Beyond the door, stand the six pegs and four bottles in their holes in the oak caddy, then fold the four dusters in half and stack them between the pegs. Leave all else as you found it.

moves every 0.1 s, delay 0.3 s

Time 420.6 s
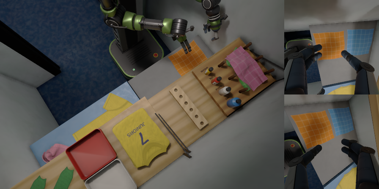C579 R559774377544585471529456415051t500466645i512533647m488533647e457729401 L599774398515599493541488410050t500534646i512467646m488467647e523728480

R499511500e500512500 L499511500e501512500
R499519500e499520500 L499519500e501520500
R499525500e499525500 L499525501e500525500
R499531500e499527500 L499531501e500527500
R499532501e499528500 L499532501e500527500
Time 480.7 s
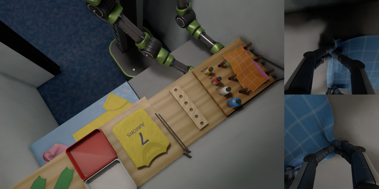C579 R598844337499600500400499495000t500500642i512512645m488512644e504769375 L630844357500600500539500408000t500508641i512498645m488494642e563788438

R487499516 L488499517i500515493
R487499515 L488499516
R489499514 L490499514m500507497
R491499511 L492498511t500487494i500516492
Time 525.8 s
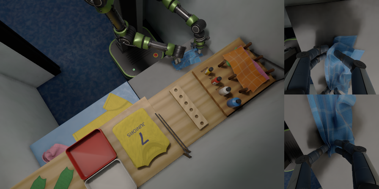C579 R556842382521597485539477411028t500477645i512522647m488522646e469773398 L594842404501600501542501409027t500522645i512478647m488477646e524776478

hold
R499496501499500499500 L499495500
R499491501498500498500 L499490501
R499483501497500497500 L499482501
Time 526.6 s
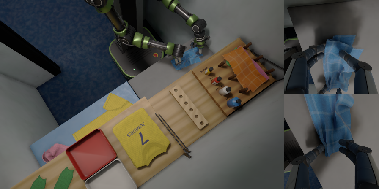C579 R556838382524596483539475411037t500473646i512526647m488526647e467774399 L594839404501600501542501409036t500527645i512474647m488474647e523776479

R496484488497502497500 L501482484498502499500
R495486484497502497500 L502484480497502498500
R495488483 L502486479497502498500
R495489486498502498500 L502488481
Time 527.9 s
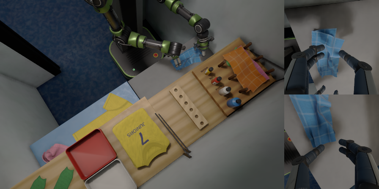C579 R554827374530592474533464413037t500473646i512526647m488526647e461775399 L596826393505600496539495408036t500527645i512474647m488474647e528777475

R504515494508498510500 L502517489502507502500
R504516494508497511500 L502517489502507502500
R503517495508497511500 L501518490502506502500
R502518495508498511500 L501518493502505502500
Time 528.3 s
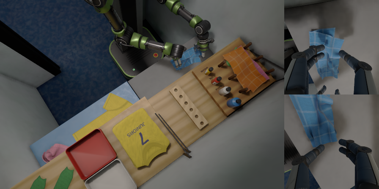C579 R555830372523595480537472411037t500473646i512526647m488526647e468773396 L596830391503600498534497406036t500527645i512474647m488474647e531777472

R502519496508498511500 L500520495501504501500
R502520497509498510500 L500520498501503501500
R501517498508498509500 L500518500
R500513499506499507500 L500513500500501500500
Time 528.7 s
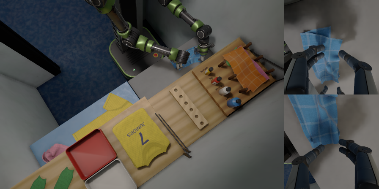C579 R556836371511599489543485411037t500473646i512526647m488526647e478770392 L597836388500600500528500404036t500527645i512474647m488474647e534777468

R500507499 L499508501
hold
hold
hold
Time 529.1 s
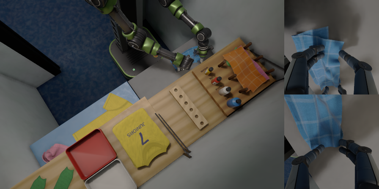C579 R556842370501600498545497411037t500473646i512526647m488526647e486765388 L597842387500600501526501403036t500527645i512474647m488474647e535777468

L499499500
hold
hold
hold
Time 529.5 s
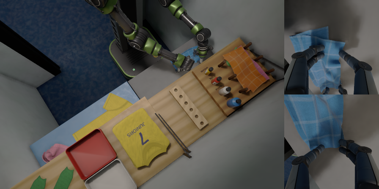C579 R557843370501600498545498411037t500473646i512526647m488526647e487765387 L597843387500600501526501403036t500527645i512474647m488474647e535777468

L499499500
hold
L499499499
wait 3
R499500501
R499501501 L499501501
R499503501 L499503501
R499504500 L499505501
R499505500 L499505501
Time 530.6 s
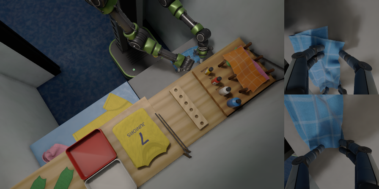C579 R557843370501600498545498411037t500473646i512526647m488526647e487765387 L597843387500600501526501403036t500527645i512474647m488474647e535777467

R499505500 L499506500
R499505500 L499506500
R499504500500500500500i500499500 L499505500
hold
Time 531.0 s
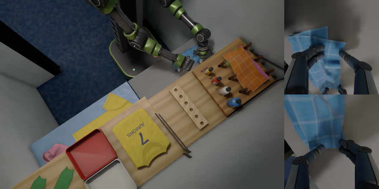C579 R557844370501600498545498411037t500473645i512527647m488526647e487764387 L597844387500600501526501403036t500527645i512474646m488474647e535777467

L499504501
hold
hold
hold
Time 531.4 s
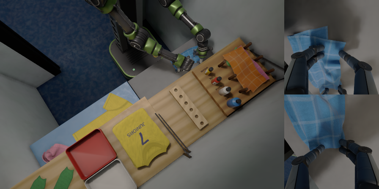C579 R557844370501600499545499411037t500473645i512527647m488526647e488764387 L597844387500600501526501403036t500527645i512474646m488474646e535777467

R499503500500500500500i500498499
hold
L499503501i500500501
R499503500500500500500i500499500 Lt500500501
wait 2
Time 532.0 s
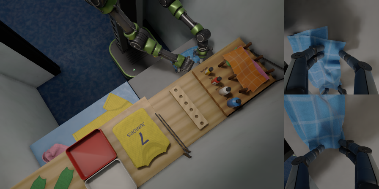C579 R557844370500600500545499411036t500473645i512525646m488526647e488764387 L597844387500600501526501403036t500527645i512474646m488474646e535777467

Lm500501501
Ri500500501
Lt500501500i500501501
hold
Ri500501500
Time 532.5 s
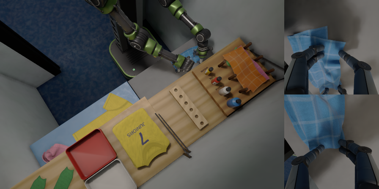C579 R557844370500600500545500411036t500473645i512525646m488526647e488764386 L597844387500600501526501403036t500527646i512474647m488474647e535777467

R499504500500500501500
R499504500501500501500
hold
Lm500500499
Ri500502501
hold
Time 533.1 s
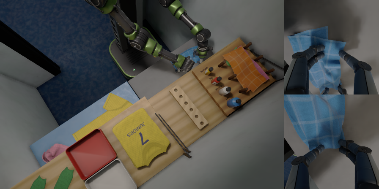C579 R557844370500600501545501411036t500473645i512525646m488526647e489763386 L597844387500600501526501403036t500527646i512474647m488474647e535777467

Lt500500499i500499500
hold
Rt500501500
Rt500504500i500497501m500496500 Lt500497500i500504500m500503500
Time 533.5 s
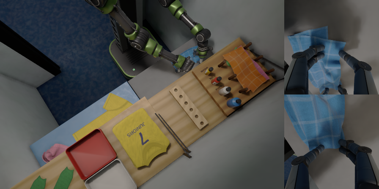C579 R557844370500600501545501411037t500472645i512526646m488526647e489763386 L597844387500600501526501403036t500527645i512474647m488474646e535777467

Rt500505500i500496500m500495500
Rt500502500i500495500m500495500 Lt500496501m500504501
Rt500499500i500494500m500495500 Lt500496500i500504500
Rm500495500 Lt500495500i500504500m500505500
Ri500494500m500495500 Lt500495500i500505500
Ri500499500m500495500 Lt500495500m500501500
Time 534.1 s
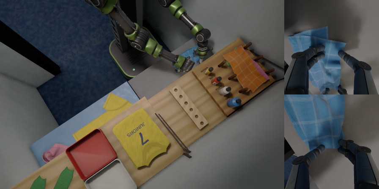C579 R557844370500600501545501411033t500474646i512524647m488522647e489763386 L597844387500600501526501403033t500525646i512475646m488475647e535777467

Rm500495500 Lt500495500i500505500
Rm500495500 Lt500494500i500505500
Rm500495500 Lt500494500i500505500
Rm500495500 Lt500494500i500505500
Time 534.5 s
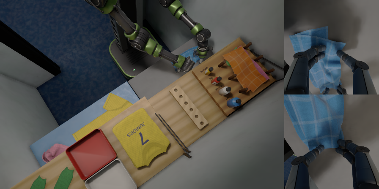C579 R557844370500600501545501411030t500472645i512523647m488516647e489763386 L597844387500600501526501403027t500521646i512479647m488475647e535777467

Rm500495500 Lt500499499i500505500
Rm500495500 Li500505500
Rm500494500 Li500506500
Rm500494500
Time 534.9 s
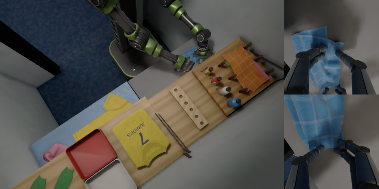C579 R557844370500600501545501411027t500472645i512523647m488510647e489763386 L597844387500600500526500403021t500518647i512483647m488475647e535777467

Rm500494500 Lt500495499i500503499m500503500
Rt500504499i500496499m500497498 Lt500487495i500509496m500509497
Rt500513496i500489497m500492495 Lt500480491i500515494m500515495
Rt500520493i500483495m500488493 Lt500483491i500515494m500515495
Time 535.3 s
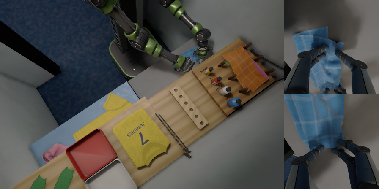C579 R557844370500600501545501411024t500473645i512523647m488504647e489763386 L597844387500600501526501403019t500518645i512485647m488478646e535777467

Rt500519493i500484495m500488493 Lt500489495m500511497
Rt500513495i500488496m500490495 Li500511496
Rt500509497i500493498m500491496
Rt500509497i500495499m500490496 Lt500490495m500506498
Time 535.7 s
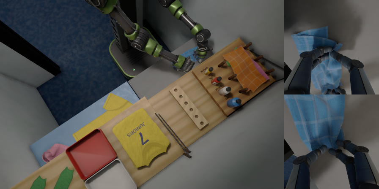C579 R557845370500600501545501411000t500487641i512512643m488495642e489764386 L597845387500600501526501403000t500504640i512493644m488490642e535777467

Ri500495499 Li500512495
Lt500489495m500506498
Rt500510496i500494498
hold
Ri500494498 Li500513495m500507498
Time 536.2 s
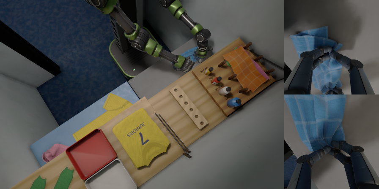C579 R557845370500600501545501411000t500490641i512506643m488494643e489764386 L597844387500600501526501403000t500504641i512493645m488491644e535777467

Rt500510496 L499501500
R499501501
Rt500511496 Lt500488494m500507497
Ri500493497 Li500514494
hold
Rt500511495
L499502501
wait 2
R499499500498500498500 L499500501
R499497500496500496500 L499498501
R498493501494500493500 L500494501499500500500
R498490501492501491500 L500490502
R497487501491501489500i500493497 L500486502498500499500m500507497
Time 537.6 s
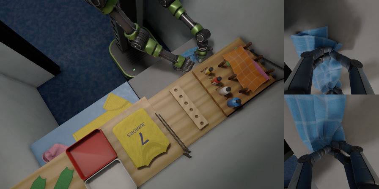C579 R557845370501600500545500411000t500491642i512506643m488495644e487765387 L597844387500600501526501403000t500504641i512493645m488491644e535777467

R498484501491501489500 L500484503498500498500t500488494
R498481500491500488500 L501482503497499497500
R498479500491501488500 L501480504497499496500
R498478500491501488500 L501478505496498496500m500508497
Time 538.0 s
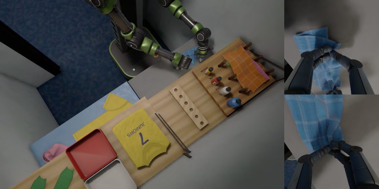C579 R556841370511599491544488411000t500491641i512504643m488495644e478770391 L597842388500600499526499403000t500504641i512493645m488491644e534777469

R498477500491502488500 L501476506496498496500
R499477500491501488500 L501476506496497496500
R499477499491501488500 L501476506497498496500
R499477499492501488500 L501476505497498496500t500487494
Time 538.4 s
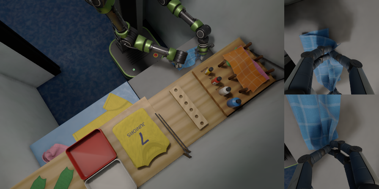C579 R556835370524595482541473413000t500491641i512504643m488495644e469773396 L598835389504600496527494404000t500503642i512493645m488491644e531777472

R499476499493502489500 L501476505497498496500i500514494
R500475499494502490500 L500475504496498496500i500515494
R500474499495502492500 L500474503496498496500t500487493m500509496
R500474499496501493500 L500473503496498496500i500516493
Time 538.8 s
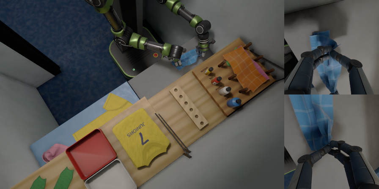C579 R557827369536589472535460415000t500491641i512504643m488495644e461775399 L599827391509599492529489405000t500503642i512493645m488491644e528777474

R500474499496501493500 L500474503497498497500
R500474498496501493500 L500474502497498497500
R500474498496502493500 L500474502497498497500
R500474498496502493500 L500473502497498496500
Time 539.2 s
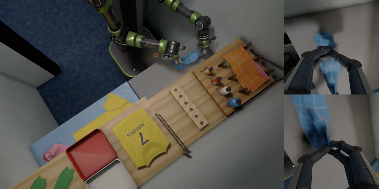C579 R557818369543584467529452417000t500491641i512504643m488495644e457776400 L599819392514598488531484406000t500503642i512493646m488491644e526776477

R500474498496502493500 L500473502497498496500
R501474498497501493500 L501473501497498496500
R502474497497501494500 L501474500497498497500
R502474496497501495500 L502474498497499497500
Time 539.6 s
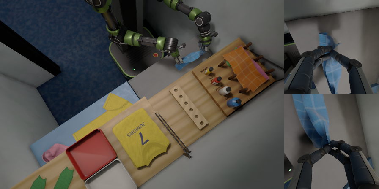C579 R558810368549579462523446419000t500491641i512504643m488495644e454776401 L600810392518597485532480408000t500503642i512493646m488491644e525776478

R503475495497501495500 L502474497496499497500
R503475494497500496500 L503474497496500497500
R503474494498500496500 L503474497496499497500
R503474494498500496500 L503474497497499497500
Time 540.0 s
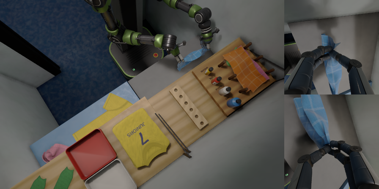C579 R558801366554574459519442420000t500491641i512504643m488495644e454776402 L600802392522596482533475409000t500503642i512493646m488491644e525776478

R503475494498501496500 L503476496497499497500
R505479492497501496500 L504479494497500497500
R507484489 L506484491496500497500
R509491485498500498500 L508490487496500497500
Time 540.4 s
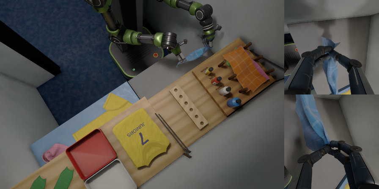C579 R560793364557570457516440422000t500491641i512504643m488495644e456776401 L602793390525594478533470410000t500503642i512493646m488491644e526776477

R511496483 L510495484496500497500
R510499484499500499500 L510499485497500498500
R509499487 L508500487497500498500
R505500492499500499500
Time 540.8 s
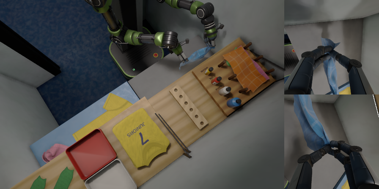C579 R563788360559567455514437423000t500491641i512504643m488495644e459776399 L604788387528592474532466412000t500503642i512493646m488491644e528777474

L501499497
hold
R499499500
hold
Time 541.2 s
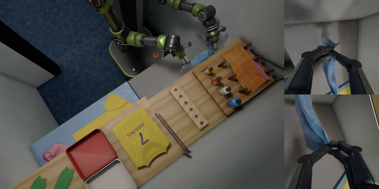C579 R566788356560566455513437424000t500491641i512504643m488495644e462775398 L607789383530591472531463413000t500503642i512493646m488491644e530777473

hold
hold
hold
hold
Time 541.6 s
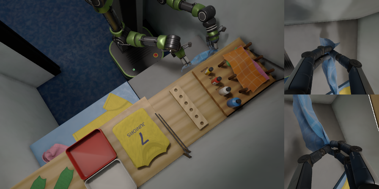C579 R566788356560566455513436424000t500491641i512504643m488495644e462775398 L607788383530591471531462413000t500503642i512493646m488491644e530777473

hold
hold
hold
hold
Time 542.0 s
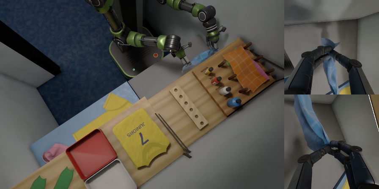C579 R566788356560566455513436424000t500491641i512504643m488495644e462775398 L607788383530591471531462413000t500503642i512493646m488491644e530777473

hold
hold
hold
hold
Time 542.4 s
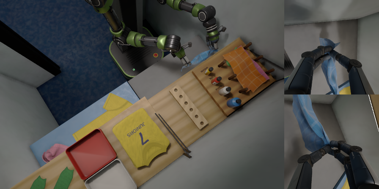C579 R566788356560566455513436424000t500491641i512504643m488495644e462775398 L607788383530591471531462413000t500503642i512493646m488491644e530777473

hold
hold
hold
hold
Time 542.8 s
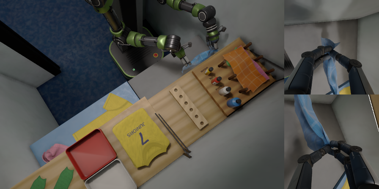C579 R566788356560566455513436424000t500491641i512504643m488495644e462775398 L607788383530591471531462413000t500503642i512493646m488491644e530777473

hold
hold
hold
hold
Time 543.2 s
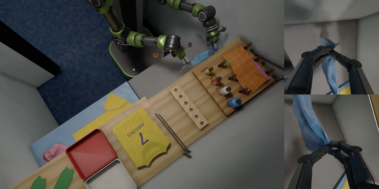C579 R566788356560566455513436424000t500491641i512504643m488495644e462775398 L607788383530591471531462413000t500503642i512493646m488491644e530777473

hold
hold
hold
R496499504 L497499504502500501500
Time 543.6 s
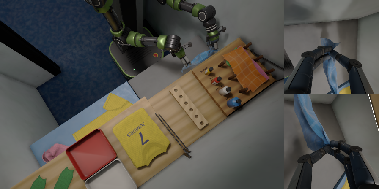C579 R566788356560566455513436424000t500491641i512504643m488495644e462775398 L607788383530591471531462413000t500503642i512493646m488491644e530777473

R493499509 L494499508503500502500
R489499515501500500500 L490498514506499504500
R486498520501500501500 L486498519507499505500
R484498522 L484497522509499506500
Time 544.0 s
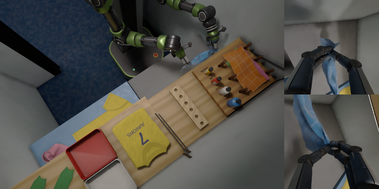C579 R565788356560566455513436424000t500491641i512504643m488495644e461775398 L607788383530591472531463412000t500503642i512493646m488491644e530777473

R483498523501500501500 L484498524509499506500
R483499523 L484498524509499507500
R483498524 L484498523509499507500
R483498524501500500500 L484498523510499507500
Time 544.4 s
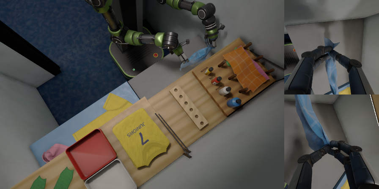C579 R561788362559567455513437423000t500491641i512504643m488495644e456776401 L602788389525595480534472410000t500503642i512493646m488491644e529777474

R483498524501500501500 L484498523510499506500
R483499523502500501500 L484498523510498506500
R483499523 L483499523509499507500
R484501522502500501500 L484500523510499507500
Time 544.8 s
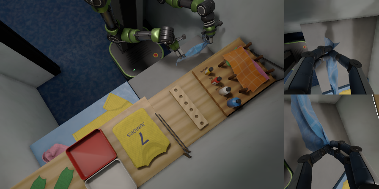C579 R556787370559568456514438423000t500491641i512504643m488495644e450777403 L597788397517598490537484408000t500503642i512493646m488491644e529777474

R484502522502499502500 L484502523510499507500
R485503522 L484503522511499507500
R485504521502500503500 L484504522510499507500
R487506519502500503500 L486506520510500507500
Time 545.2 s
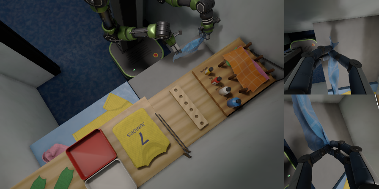C579 R550787377558569457514440422000t500491641i512504643m488495644e445777405 L592788405510599501538497408000t500503642i512493646m488491644e528777475

R489508516 L489509517508500506500
R494513509502500502500 L494513509506500504500
R499517501502500502500 L498517501
R504520493502500502500 L503520494
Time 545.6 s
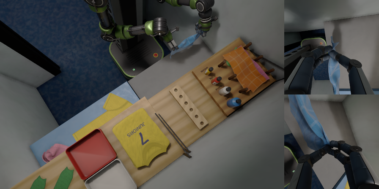C579 R546789384556572459516442420000t500491641i512504643m488495644e441777405 L587789412502599512539510408000t500503642i512493646m488491644e528777475

R508520488502499502500 L507521489
R510520485501499502500 L510520486498500500500
R511518483501499503500 L511518484
R511518483501499503500 L511518483497500500500
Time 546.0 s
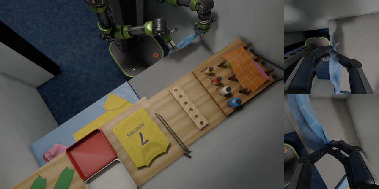C579 R546795384554574460518444419000t500491641i512504643m488495644e441777406 L587795412499599516539515409000t500503642i512493646m488491644e528776475

R511518483501499503500 L511517483497500499500
R511518483501499503500 L511518483497500499500
R511518483501500503500 L511518484497500499500
R511518483502500503500 L511518483497500499500
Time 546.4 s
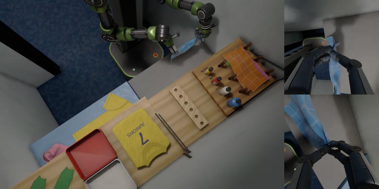C579 R550801379552576462521445419000t500491641i512504643m488495644e445777405 L590802407499599514539513409000t500503642i512493646m488491644e530777473

R511518483502500503500 L511518483497500499500
R512518483502499503500 L511518483497500499500
R511518482502499503500 L511518484497500498500
R512518483502499503500 L511518484497500498500
